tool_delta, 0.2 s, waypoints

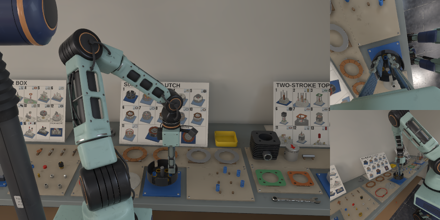R 15 739 942, 1 100 0, -6 0 -100, 18. Base. Camera 824, -1 47 88, 100 2 0

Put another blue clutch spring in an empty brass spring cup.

R501500479500500499500
